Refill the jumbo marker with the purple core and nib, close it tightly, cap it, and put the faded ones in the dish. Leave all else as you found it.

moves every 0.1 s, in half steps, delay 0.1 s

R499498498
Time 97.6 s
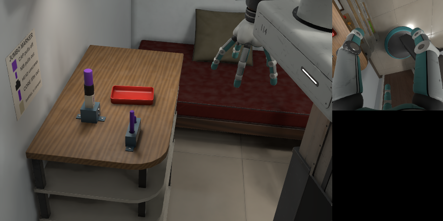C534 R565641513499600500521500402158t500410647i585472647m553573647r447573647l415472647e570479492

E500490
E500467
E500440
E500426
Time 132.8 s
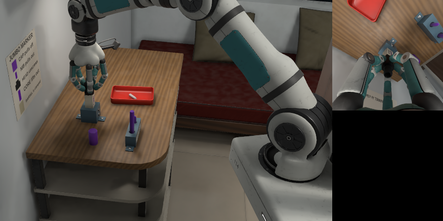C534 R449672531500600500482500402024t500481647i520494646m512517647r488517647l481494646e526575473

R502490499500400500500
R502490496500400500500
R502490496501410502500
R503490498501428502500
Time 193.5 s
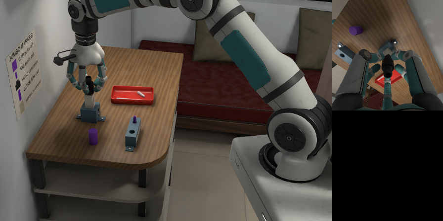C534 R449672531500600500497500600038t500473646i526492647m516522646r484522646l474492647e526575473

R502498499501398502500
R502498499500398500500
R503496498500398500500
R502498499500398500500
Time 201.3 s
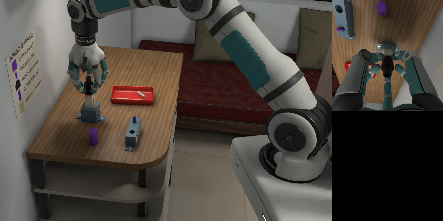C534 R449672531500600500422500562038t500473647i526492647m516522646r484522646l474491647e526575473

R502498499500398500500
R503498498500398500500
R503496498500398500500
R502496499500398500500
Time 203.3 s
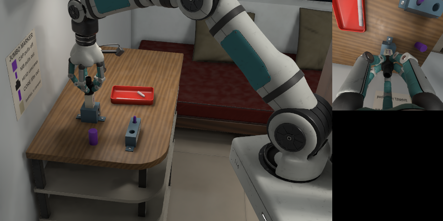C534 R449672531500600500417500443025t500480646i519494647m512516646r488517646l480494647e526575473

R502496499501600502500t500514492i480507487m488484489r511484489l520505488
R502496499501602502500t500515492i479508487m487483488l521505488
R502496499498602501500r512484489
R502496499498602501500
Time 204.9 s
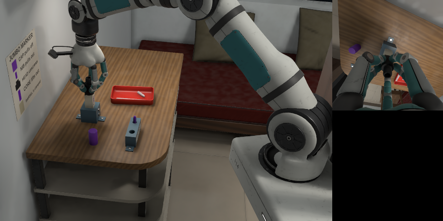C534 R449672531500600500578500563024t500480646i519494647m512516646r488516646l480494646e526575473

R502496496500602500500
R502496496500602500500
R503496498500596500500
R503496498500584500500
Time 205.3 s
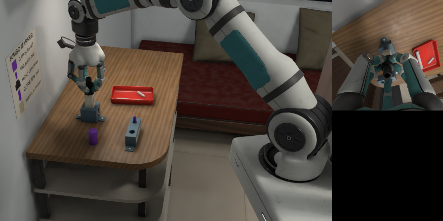C534 R449672531500600500600500491024t500480646i519494647m512516646r488516646l481494646e526575473

R501496497500560500500
R501496497500528500500
hold
hold
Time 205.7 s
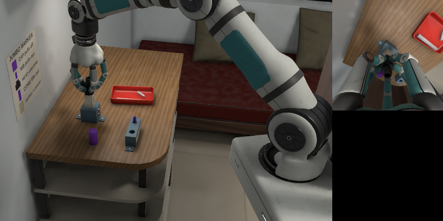C534 R449672531500600500590500456024t500480646i519494647m512516646r488516646l481494646e526575473

Rt500511495i484505491m490488492r509487492l516503491
Rt500504499i494502498m496496498r503496498l506501498
Rt500499500i501500500m501500500r500501500l499500500
hold
Rt500499499i500500499m500500499r500500499
Ri500500499m500500499r499500499l499499499
Rt500497499i502499499m501502499r498502499l497499499
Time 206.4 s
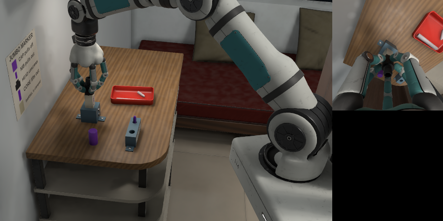C534 R449672531500600500590500457029t500478646i521493647m514518647r487518646l479494646e526575473

Rt500495500i505498499m502504499r496504500l496498500
Ri505498500m502504500r497503501
Ri503499501
R504498500500496500500m500501501
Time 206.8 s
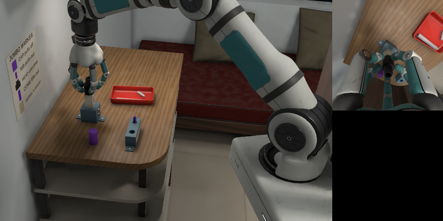C534 R449672531500600500590500457038t500473646i526492647m516522646r484522646l475492646e526575473

R504498500500470500500l499500500
R503496498500438500500
R502496499500416500500i500500499
R502498499501406502500
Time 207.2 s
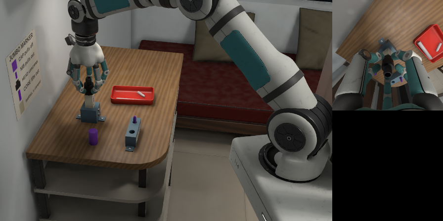C534 R449672531500600500600500496038t500473646i526492647m516522647r484522647l475492646e526575473

R502498499501400502500
R503496498500398500500
R503498498500400500500
R502498499500400500500
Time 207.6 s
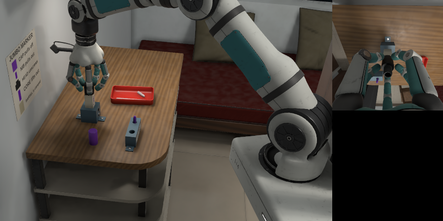C534 R449672531500600500575500566038t500473646i526492646m516522647r484522647l475492646e526575473

R502498499500398500500
R502498499500398500500
R503498498500400500500
R503496498500400500500
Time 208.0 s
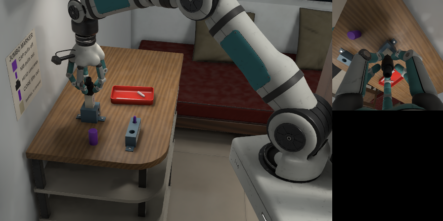C534 R449672531500600500509500600038t500473646i526492646m516522647r484522647l475492646e526575473

R502496499500400500500
R502498499500400500500
R502498499500398500500
R502498499500398500500
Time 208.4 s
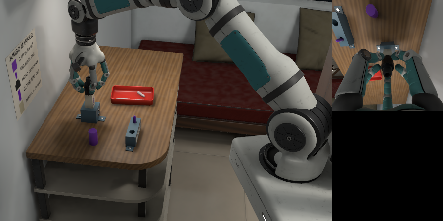C534 R449672531500600500437500578038t500473646i526492646m516522647r484522647l475492646e526575473

R503498498500400500500
R503496498500400500500
R502496499501400502500
R502498499501398502500
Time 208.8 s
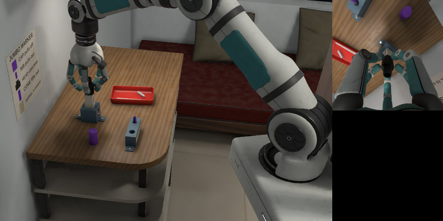C534 R449672531500600500401500513038t500473646i526492646m516522647r484522647l475492646e526575473

R503498498500398500500
R502496499500400500500
R502498499502400499500
R503498498502402499500
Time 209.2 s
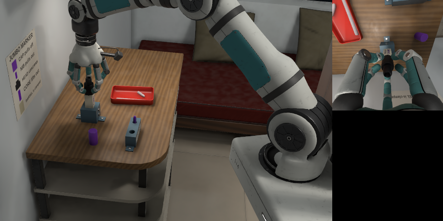C534 R449672531500600500420500441038t500473646i526492646m516522647r484522647l475492646e526575473

R502498496500410500500
R502496499500426500500t500501500i499500500m499498500r501499500l501500500
R502498499500458500500t500504500i496501500m497496500r503496500l504501500
R502498499500486500500m497496500
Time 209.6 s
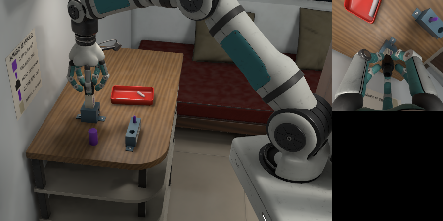C534 R449672531500600500460500408035t500474646i525492646m515521647r485521647l476492646e526575473

Rt500504500i496501500m497496500r503496500l504501500
Rt500504500i496501500m497495500r504496500l504501500
Rt500504500i496501500m498497499r504496499l504501500
Rt500499500i496502500m500500499r501499499l504501500
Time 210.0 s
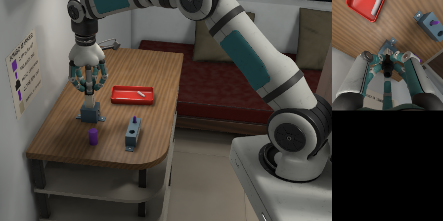C534 R449672531500600500461500408028t500478647i521493647m513518647r488517647l480493647e526575473

Rt500504498i495502498m495494497r504495497l505502498
Rt500510495i488504493m490487492r509488492l512504493
Rt500515492i481506488m486481487r513482488l519506488
R503496498501504502500t500515492i480506488m486481487r513482487l520506488
R503496498501532502500l519506488
R502496499500562500500i481506489r513483488
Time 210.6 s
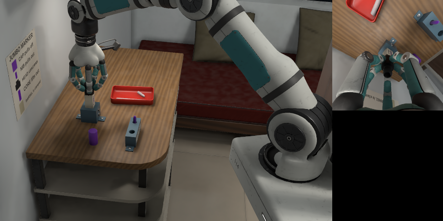C534 R449672531500600500457500410024t500479646i519493646m512516647r488516646l481494646e526575473

R502496499500584500500i482507489
R503496498500596500500
R503496498500602500500
R503496498500602500500
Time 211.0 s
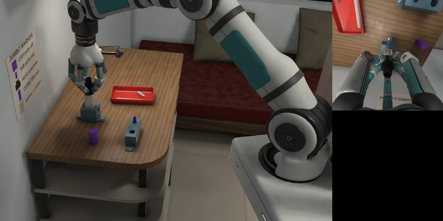C534 R449672531500600500411500454024t500479646i519493646m512516647r489516646l481494646e526575473

R503496498500602500500
R503496498500602500500l520504488
R503496498501602502500
R502496496501602502500
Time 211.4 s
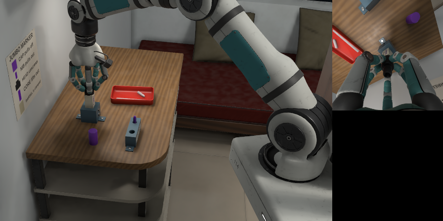C534 R449672531500600500404500529024t500479646i519493646m512516647r488516646l481494646e526575473

R502496496500602500500
R501496497498602501500
R501496497498602501500
R502496496500602500500
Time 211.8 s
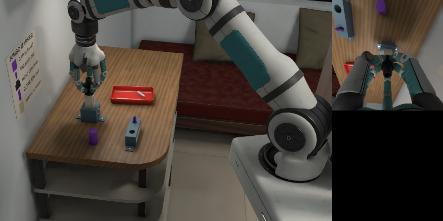C534 R449672531500600500452500588024t500479646i519493646m512516647r488516646l481494646e526575474

R501496497500602500500
R501496497500602500500
R501496497501602502500i482507489m486483488
R501496497501602502500
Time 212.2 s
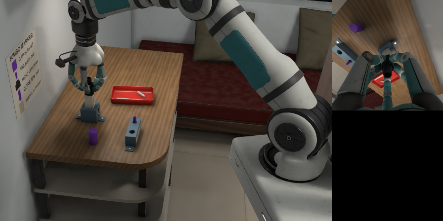C534 R449673531500600500527500596024t500479646i519493646m512516647r488516646l481494646e526575473

R501496497500602500500
R501496497500602500500
R501496497501602502500
R501496497501602502500
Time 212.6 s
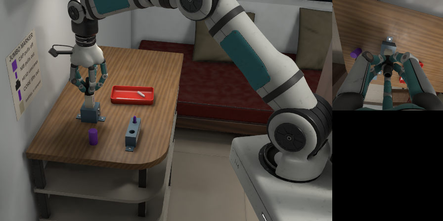C534 R449673531500600500586500550024t500479646i519493646m512516647r489516646l481494646e526575473

R501496497500592500500
R502496499500574500500i482509488r510482488l520502488
R500496500501544502500
Ri482512488m483485488r507481489l520499489
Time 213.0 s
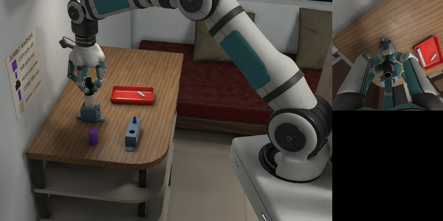C534 R449673531500600500600500492024t500480646i518490646m514515647r492517646l481497645e526575473

Ri483514488m481486487r506479489l521496489
hold
Rt500510495i486508492m485489491r504484492l515500492
Rt500503499i495504498m495496498r502494498l506499498
Rt500499500i501500500m501500500r500501500l499500500
R502496499
Rt500499499m500501499r499500499
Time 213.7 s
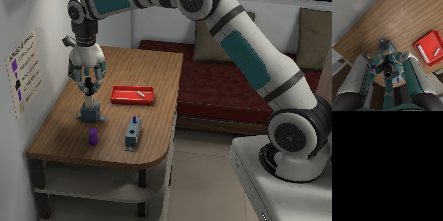C534 R449672531500600501599500489028t500478646i520489646m516516647r491520647l479498646e526575473

Ri501500499r499500499l500499499
Rt500497500i503499500m501502500r498501500l498498500
Rt500495501i506500500m503506500r494504500l495496500
Ri505501501m501506500r494503500l495494501
Ri504502501r495502500
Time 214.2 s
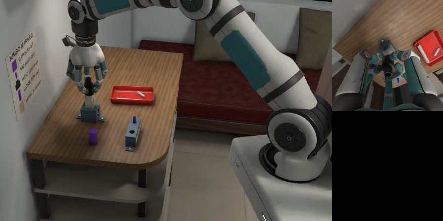C534 R449672531500600501599500489037t500474646i524489646m518521647r487522646l475494646e526575473

Rm499502500
Rt500499500i501501500
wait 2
R502480499
R502462499
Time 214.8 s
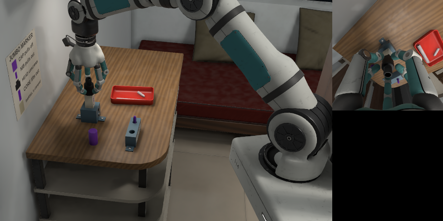C534 R449672531500600500599500489040t500472646i526491646m517522647r484523646l473492646e526574473

R503452498
R503452498
R502452499
R505458497
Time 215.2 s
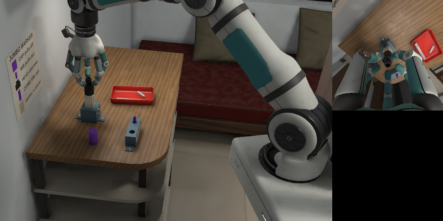C534 R449662531500600501599500489040t500472646i526491646m517523647r484523646l473492646e528571472

R518472491500502500500
R533484484
R547496480500502500500
R558508476500502500500
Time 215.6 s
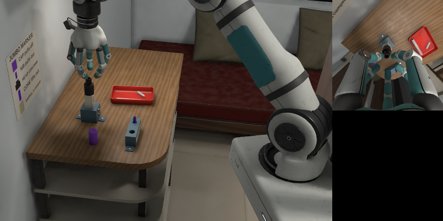C534 R453657529500600501599500488040t500472646i526491646m517523647r484523646l473492646e533566469

R568526469500504500500
R575542465
R576552467499504498500
R574556468499504498500
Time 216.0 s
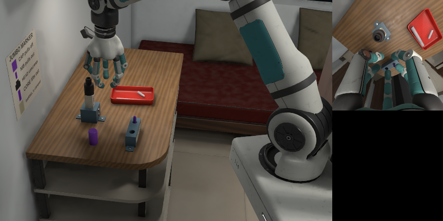C534 R468665522500600501599500485040t500472646i526491646m517523647r484523646l473492646e541558464

R570558468500504500500
R566554470500504500500
R554542478500504500500
R539530483
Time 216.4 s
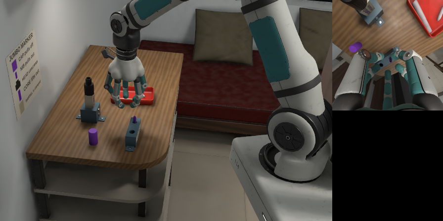C534 R483677516500600500598500482040t500472646i526491646m517523647r484523646l473492646e546555462

R520516490500502500500
hold
hold
hold
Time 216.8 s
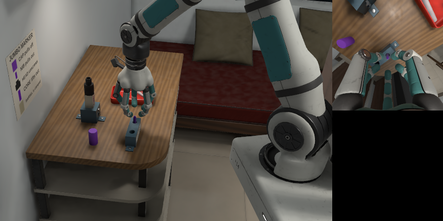C534 R486680514500600500598500481040t500472646i526491646m517523647r484523646l473492646e547554462

hold
hold
hold
R500498500
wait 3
R502516499t500503500i497501500m497497500r501497500l503500500
R503534501t500505500i496502500m496496500r502496500l504501500
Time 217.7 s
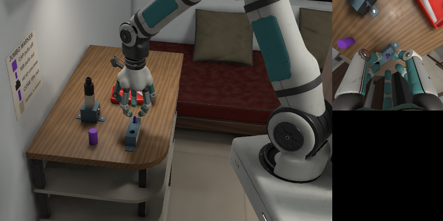C534 R486681514500600501598500481040t500472646i526491646m517522647r484523646l473492646e546555462

R503536501t500505500i496502500m496496500r502496500l504501500
R502528499t500505500i495502500m497496500r503496500l504501500
R502514499t500501500i499500500m499498499r501499500l501500500
R502504499t500504498i494502497m496494497r504494497l506502497
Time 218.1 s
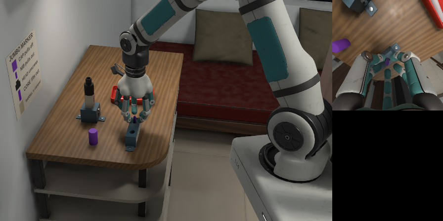C534 R486688514500600500598500481028t500479647i521493647m513518647r487519647l478493647e543557465

Rt500501500i499500500m499499500r501499500l501500500
Rt500502501i498501501m499499501r502498501l503501501
Rt500503501i498501501m499498501r501498501
Rt500505500i496501500m497496500r502496500l504501500
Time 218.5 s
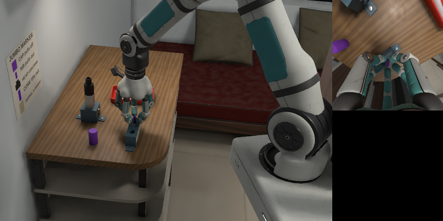C534 R486688514500600500598500481023t500481647i519494647m511516647r488516647l480493647e543557465

Rt500505500i495502500m497496500r503496500l505502500
Rt500505500i495501500m497496500r503496500l505502500
Rt500505500i495501500m497496500r503496500l505502500
Rt500505500i495502500m497496500r503496500l505502500
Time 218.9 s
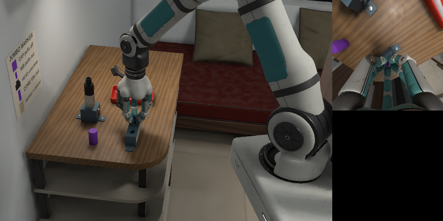C534 R486688514500600500598500481012t500487647i514495647m508511647r491512647l485495647e543557465

Rt500505500i495502500m497495500r503496500l506502500
Rt500500499i494502499m499499499r501499499l506502499
Rt500500499i492502501l506502500
Rt500504498i492502500m497496498r503496498l504501498
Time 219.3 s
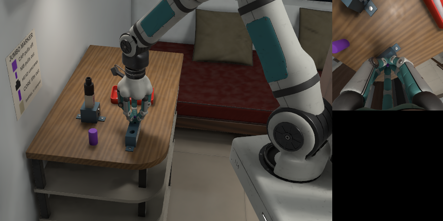C534 R486688514500600500598500481008t500488647i511497648m507510648r493510647l489497648e543557465

Rt500509496i489503492m492489494r507490494l511503493
Rt500514493i483506485m488484489r511485489l518506487
Rt500515491i480507483m487482486r513482486l521507485
Ri481506485r512483487l520506486
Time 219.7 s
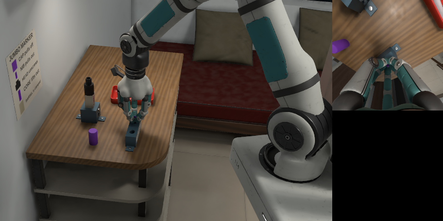C534 R486688514500600500598500481005t500491647i509497648m506509648r494509647l490497647e543557465

Rt500514492i481506487
Ri482506487l519506487
hold
hold
R502478499
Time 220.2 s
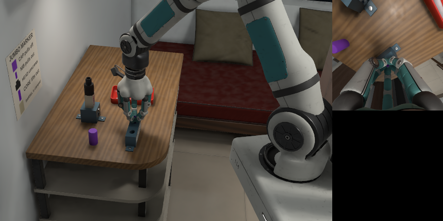C534 R486688514500600500598500481004t500491647i509497647m506508647r494509647l490497647e543557465

R502460499
R498454501i483506488m486482485
R489454505
R468448513499498498500
